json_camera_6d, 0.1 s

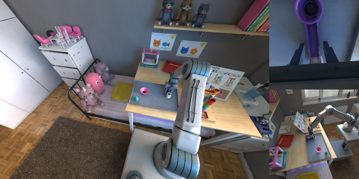R 352 19 946, 0 63 77, 99 10 -8, 41. Base. Camera 784, 0 -63 -77
{"arm": {"position": [0.352, 0.019, 0.946], "rotation": [0.130, -0.767, 0.628, 0.992, 0.099, -0.084], "gripper": 0.041}, "base": [0.000, 0.000, 0.000]}

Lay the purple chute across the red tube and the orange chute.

{"arm": {"position": [0.352, 0.019, 0.946], "rotation": [0.130, -0.767, 0.628, 0.992, 0.099, -0.084], "gripper": 0.015}, "base": [0.000, 0.000, 0.000]}
